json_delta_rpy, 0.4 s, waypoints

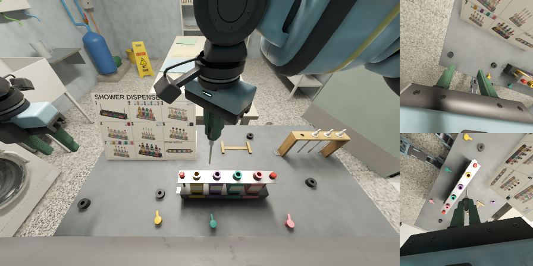R 383 -29 1116, 1 -1 -100, 67 74 0, 11. L 381 358 1055, 1 -1 -100, 15 -99 1, 52. Base. Head 0 48. Camera 182 1 1334, 67 0 -74, 0 -100 0

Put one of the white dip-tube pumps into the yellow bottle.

{"right": {"position": {"x": -16.3, "y": 40.5, "z": -15.9}, "rotation": {"roll": 0.1, "pitch": 0.1, "yaw": 1.9}, "grip": 0.08}, "left": {"position": {"x": -0.1, "y": -0.4, "z": -0.2}}, "base": {"forward": -0.1, "left": 0.0, "turn_left": 0.0}}
